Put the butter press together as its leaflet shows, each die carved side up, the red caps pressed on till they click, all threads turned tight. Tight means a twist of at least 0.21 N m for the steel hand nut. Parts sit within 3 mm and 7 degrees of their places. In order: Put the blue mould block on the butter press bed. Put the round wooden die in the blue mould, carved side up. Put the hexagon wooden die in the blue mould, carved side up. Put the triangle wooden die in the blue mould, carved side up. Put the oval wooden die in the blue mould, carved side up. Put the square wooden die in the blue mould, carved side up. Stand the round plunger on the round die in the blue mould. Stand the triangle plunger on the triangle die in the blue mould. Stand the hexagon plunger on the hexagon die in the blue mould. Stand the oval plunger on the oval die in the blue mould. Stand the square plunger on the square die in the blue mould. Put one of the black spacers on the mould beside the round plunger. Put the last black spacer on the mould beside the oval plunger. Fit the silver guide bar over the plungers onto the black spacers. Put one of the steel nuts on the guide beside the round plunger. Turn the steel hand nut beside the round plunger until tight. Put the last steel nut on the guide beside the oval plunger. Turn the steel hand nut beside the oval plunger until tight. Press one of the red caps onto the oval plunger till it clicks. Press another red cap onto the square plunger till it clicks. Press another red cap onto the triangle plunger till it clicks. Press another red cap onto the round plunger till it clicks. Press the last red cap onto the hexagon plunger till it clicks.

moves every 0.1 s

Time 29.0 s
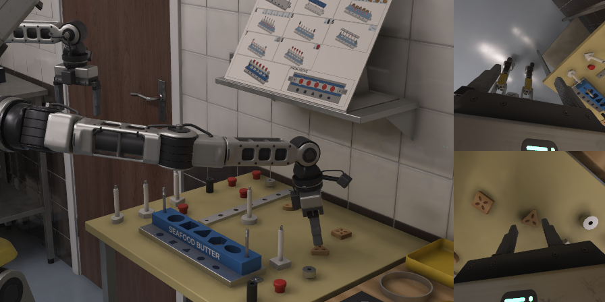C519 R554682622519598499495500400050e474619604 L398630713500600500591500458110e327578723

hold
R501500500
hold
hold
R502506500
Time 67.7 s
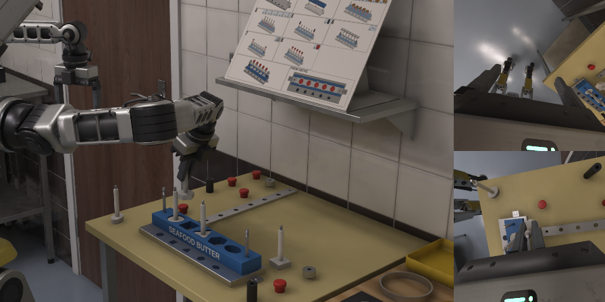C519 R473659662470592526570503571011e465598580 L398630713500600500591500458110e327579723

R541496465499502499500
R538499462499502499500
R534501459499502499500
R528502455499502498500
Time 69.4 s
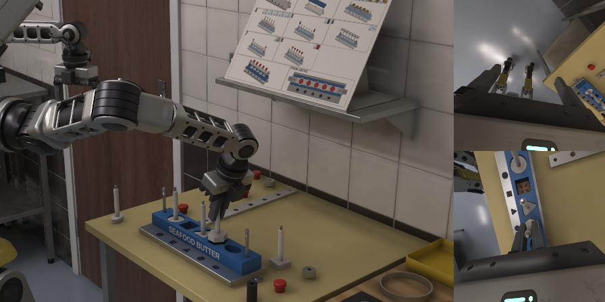C519 R494665614475592529576500565011e450586566 L398630713500600500591500458110e327579723

R500505500
R500505500
R500506500
R500506500
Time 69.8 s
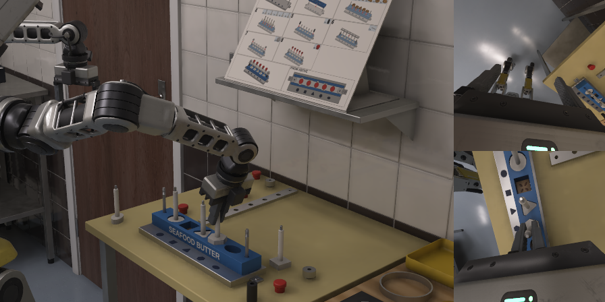C519 R494667614475592529576500565011e450586566 L398630713500600500591500458110e327579723

hold
hold
hold
hold
R500504500
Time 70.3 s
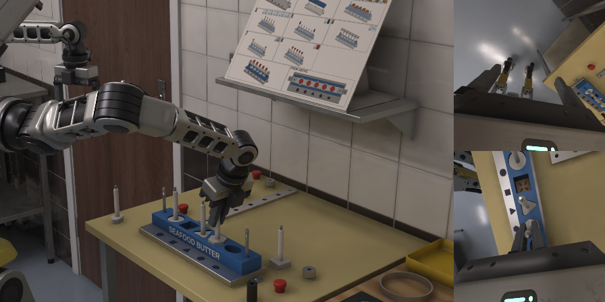C519 R494668614475592529576500565011e450587566 L398630713500600500591500458110e327579723

R500508500500500500510
R500507500500500500509
hold
hold
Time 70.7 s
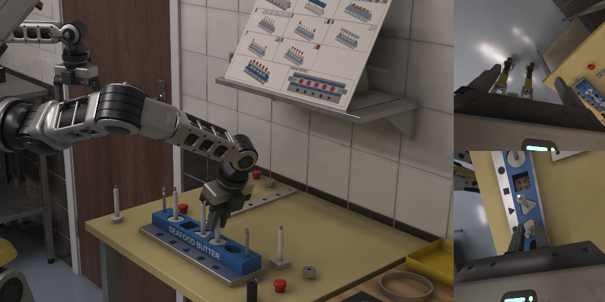C519 R494670614475592529576500565020e451588566 L398630713500600500591500458110e327579723

R500498500
R500487500
R500475500
R500468500
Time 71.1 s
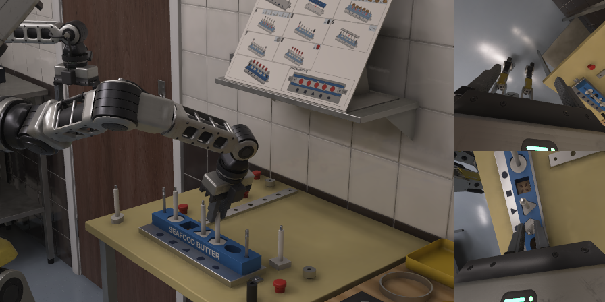C519 R494663614475592529576500565020e450586566 L398630713500600500591500458110e327579723

R498469501
R492477506501500501500
R483486512502499502500
R473490520502499502500
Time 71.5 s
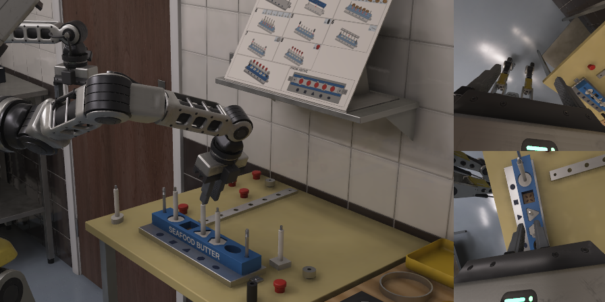C519 R489654618473591531576500565020e446582564 L398630713500600500591500458110e327579723

R464491525502499502510
R459492528502499502500
R457495529502499502500
R457499529502498502500
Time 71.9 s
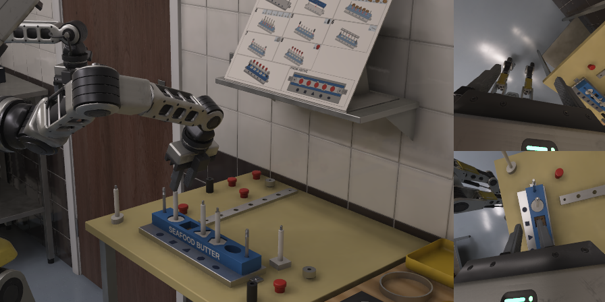C519 R473652628471590532575501566030e441578563 L398630713500600500591500458110e327579723

R457504529
R459510529501498502500
R460514529502498502500
R462516531502498502500
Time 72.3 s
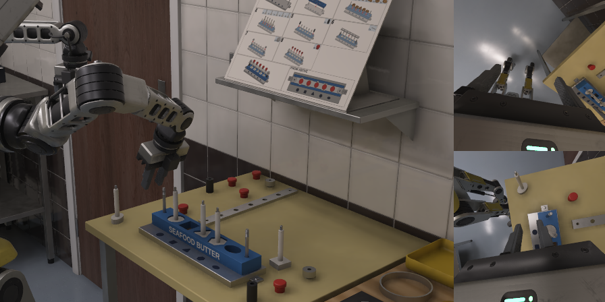C519 R453656643468589533573501569030e442577564 L398630713500600500591500458110e327579723

R462515532502498502500
R463513533503498502500
R465511532503499502500
R472509526503499502500
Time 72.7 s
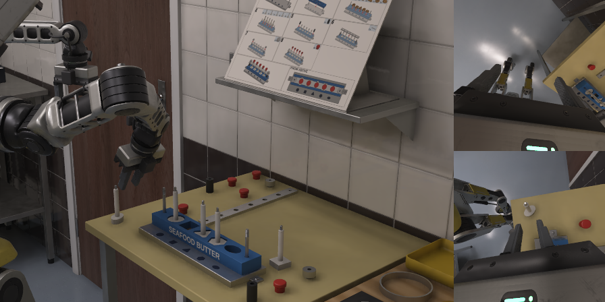C519 R439661655465587535571501570030e452580572 L398630713500600500591500458110e327578723

R480507519503499502500
R490503510502500501500
R497501503
hold
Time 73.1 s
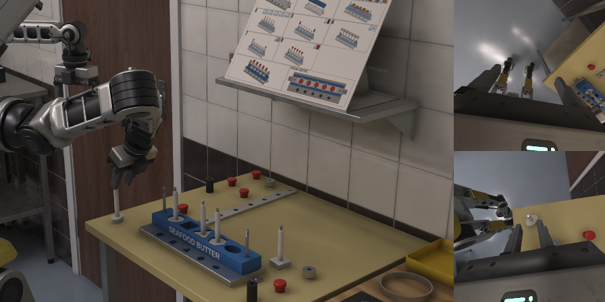C519 R433663660463585537571500571030e456583576 L398630713500600500591500458110e327579723

hold
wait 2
R496510505e508503510
R492521509e516508518
R490525510
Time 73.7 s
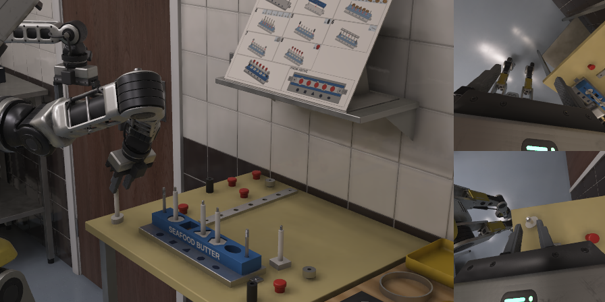C519 R431668662463585537571500571030e460584580 L398630713500600500591500458110e327579723

R490522510
R491519509
R494516507
R497509504
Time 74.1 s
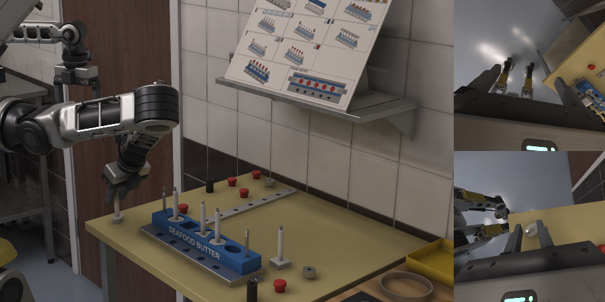C519 R428676666463585537571501571030e466593586 L398630713500600500591500458110e327579723

hold
R499500500
R500500500500500500470
hold
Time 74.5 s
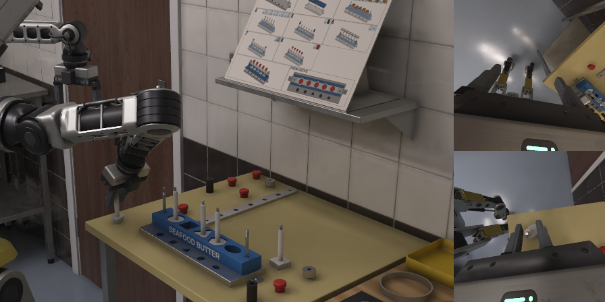C519 R427677666463585537571500570027e467594586 L398630713500600500591500458110e327579723

hold
hold
R500499500
R502493498500499500500
R506487494500497500500
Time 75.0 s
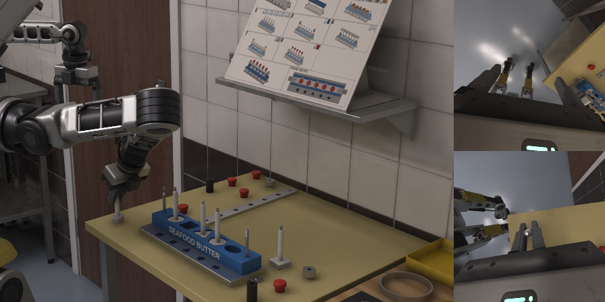C519 R428676666463585537571500571011e466593586 L398631713500600500591500458110e327579723

R515483485500493500500
R524482475500490500500
R530481467501487500500
R532482462501485500500
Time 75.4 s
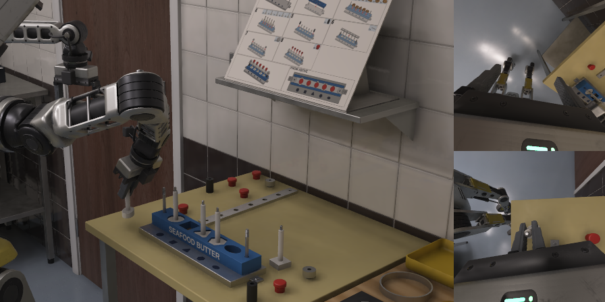C519 R437668656458585532560500580011e458583577 L398630713500600500591500458110e327579723

R532483458500485500500
R531486456499484500500
R531489454498483500500
R532491454498483499500
